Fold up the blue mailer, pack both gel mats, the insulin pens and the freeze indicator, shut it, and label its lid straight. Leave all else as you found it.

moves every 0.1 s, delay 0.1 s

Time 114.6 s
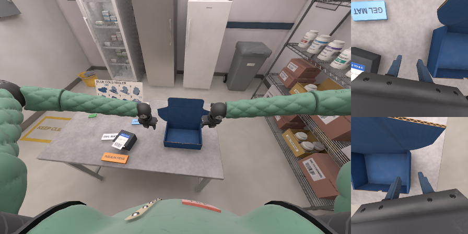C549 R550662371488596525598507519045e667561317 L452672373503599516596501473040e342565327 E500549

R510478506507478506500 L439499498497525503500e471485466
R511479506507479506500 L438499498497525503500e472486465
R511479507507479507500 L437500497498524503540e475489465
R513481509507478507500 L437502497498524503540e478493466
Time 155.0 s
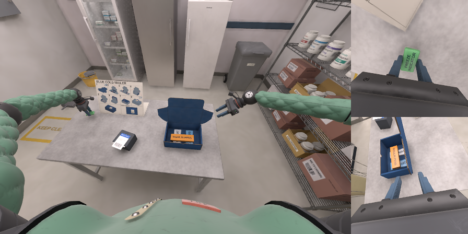C549 R570650388429570504509502600045e682564292 L308693427500600500526500403037e337580316 E500549

hold
hold
hold
hold
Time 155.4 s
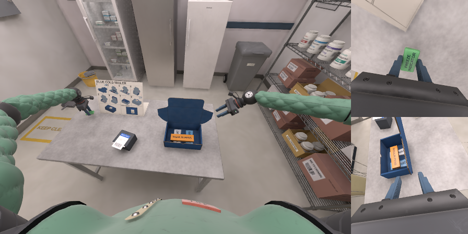C549 R570650388429570504509503600045e682564292 L308693427500600500526500403037e336580316 E500549

hold
L500496497
hold
hold
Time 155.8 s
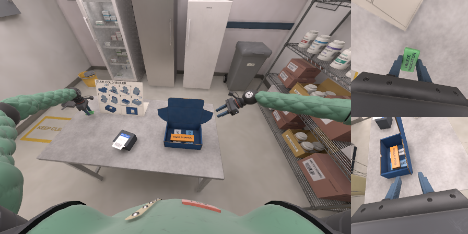C549 R570650388429570504509502600045e682564292 L308692427500600500526500403037e336580316 E500549

L501498499
hold
L511494492e501497503
L530487480e486484488
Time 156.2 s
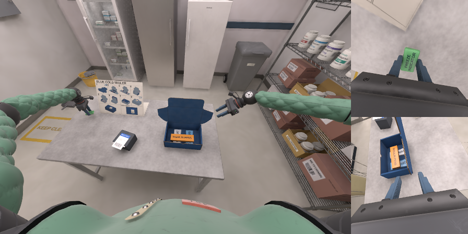C549 R570650388429570504509503600045e682564292 L309693426500600500526500403037e336580316 E500549

L543481471e479479478
L551479467e481480478
L553479466e485483481
L555480466e488487484
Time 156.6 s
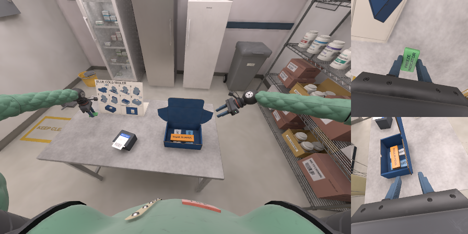C549 R570650388429570505509502600045e682564292 L328685415499600501526501403037e326569304 E500549

L555480466e490489485
L555480466e492490487
L553480466e494492490
L555480466e496494493
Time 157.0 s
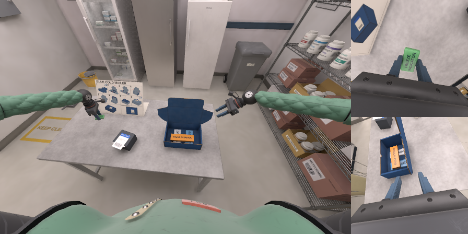C549 R570650389429570504509503600045e682564293 L351678401499600501526501403037e319562294 E500549

L557482467e499497498
L557485470e502496505
L559490472
L560493476
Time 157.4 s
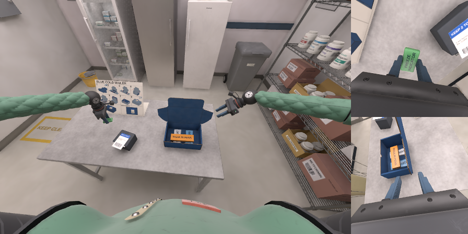C549 R570650389429570504509503600045e682564293 L375671388500600501526501403037e316558290 E500549

L562495479
L562498480e516502530
L561499480
L561499481
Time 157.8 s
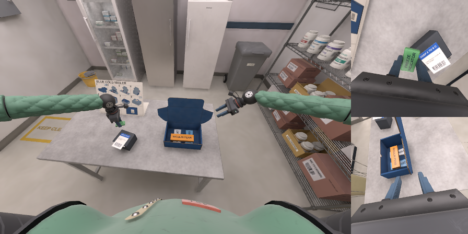C549 R570650389429570504509503600045e681565293 L402670379500600500526500403037e320560297 E500549

L563500481e524507538
L564498483
L562498487
L564499490e537510545
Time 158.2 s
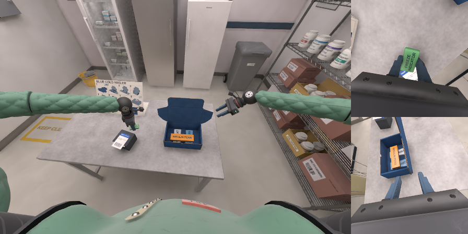C549 R570650389429570504509503600045e681564293 L430669371500600500526500403037e328562311 E500549

L563499493e542510546
L564499495e544509545
L564499496e549512544
L563498497e551512541
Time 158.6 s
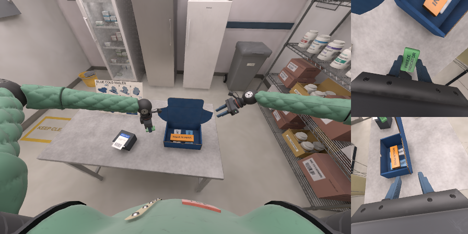C549 R570651389429570504509503600045e681564292 L458670369500600500526500403037e345566330 E500549

L564499497e554513539
L562499497e554512535
L563502497e558515533
L560509498e557518528
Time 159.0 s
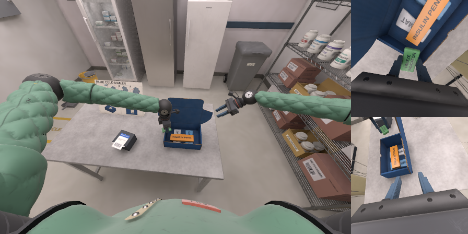C549 R570651388429570504509503600045e681564292 L486670368500600500526500403037e366570346 E500549

L552522497e553524521
L535540498e542531512
L517550498e529534504
L504540498
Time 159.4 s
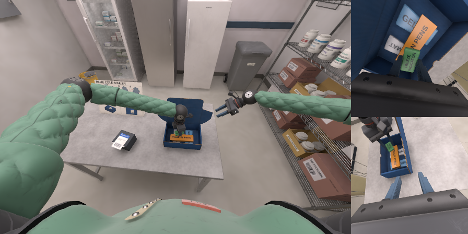C549 R569650388429570504509503600045e680564292 L505683368499600500526500403037e387579355 E500549

L499523499
L498511500
L499506498500501500518
L499502499
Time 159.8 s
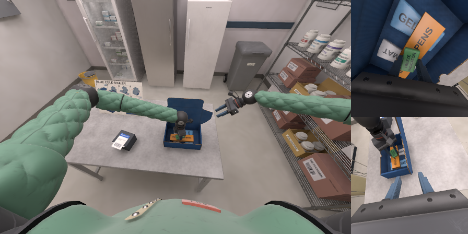C549 R569650388429570504509502600045e680564292 L507693368500600500526500403037e391587355 E500549

hold
hold
hold
hold
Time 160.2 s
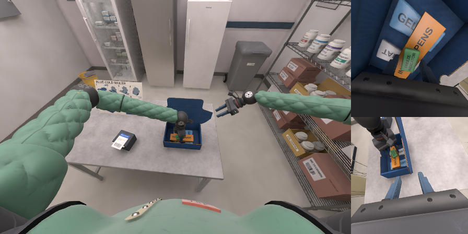C549 R569650388429570504509503600045e680564292 L506694368500600500525500403055e391588355 E500549

L499498499
hold
L498499499
hold
L498499500
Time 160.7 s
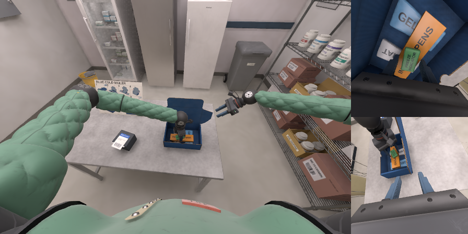C549 R569650388429570504509503600045e680564292 L506694368500600500525500403055e391588355 E500549

hold
hold
L497470498
L495442498e489469504
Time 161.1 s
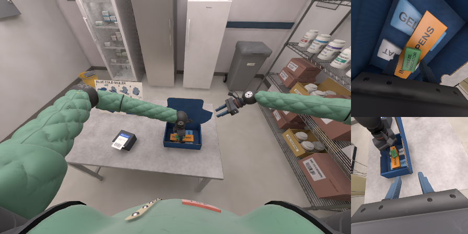C549 R569650388429570504509503600045e680564292 L506694368500600500525500403055e391588355 E500549

L488431497500503500500e482460502
L481434495500506500497e477461498
L473437494499507500500e471462493
L467439494499508500500e466464488
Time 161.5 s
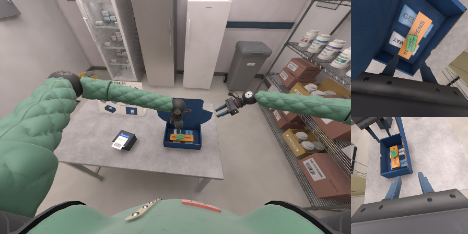C549 R569650388429570504509502600045e680564292 L500664367500600500519500402055e382572354 E500549

L462442495499508500497e465466484
L460446498499508500500e464467481
L456457510499508500497
L455471525499508500500
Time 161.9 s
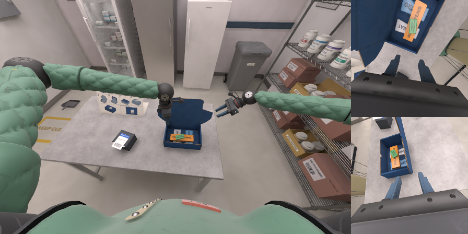C549 R569651388429570504509502600045e681564292 L484641366500600499507499400046e365556347 E500549

L465485544499508501500
L481497556499508501500e505499504
L492511557499507500500e516506512
L497521550500505500500e520513514
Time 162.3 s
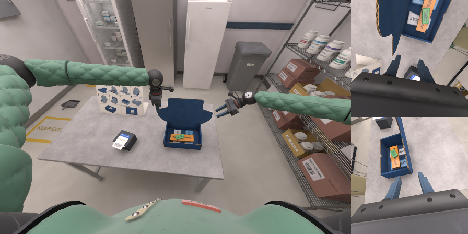C549 R570651389429570504509502600045e681565293 L472636387500600498495498400046e357551341 E500549

L498516529500503500500e516512511
L498504508
hold
hold
